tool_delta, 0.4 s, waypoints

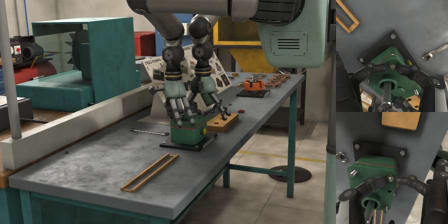R 114 418 1563, 0 100 1, 97 0 -23, 13, tips 0 -17 129, 23 89 140, 0 13 130, -23 80 144. L 7 418 1504, -1 100 0, -40 -1 92, 16, tips 0 18 129, 23 -101 131, 0 -16 131, -23 -102 129. Base. Camera 511, -1 25 97, 100 4 0

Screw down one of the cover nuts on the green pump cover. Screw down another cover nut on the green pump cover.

R501499500500500469496t500503499i500514489m500498499r500523485 L499500500500500469490t500495500i500498498m500505500r500500500 B500500500
